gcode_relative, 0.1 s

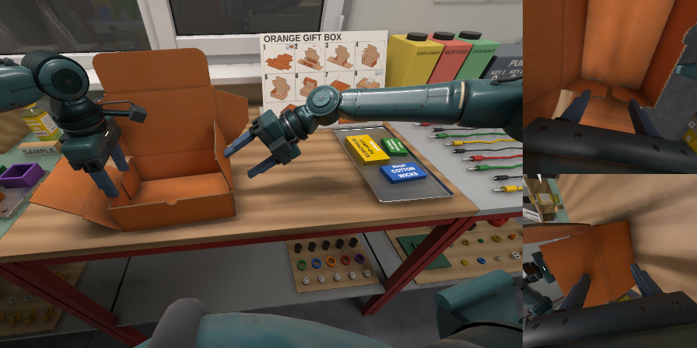R 486 -94 893, 11 81 -58, -7 -58 -81, 72. L 519 166 888, 2 1 -100, -99 13 -1, 68. Base. Camera 107 -25 1210, 71 -21 -68, -29 -96 0

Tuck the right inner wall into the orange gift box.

T1 G91 G1 X0.6 Y8.3 Z-6.0 A-1.1 B0.1 C0.0 S72.2
T2 G91 G1 X0.0 Y0.0 Z0.0 A0.0 B0.0 C0.0 S69.0
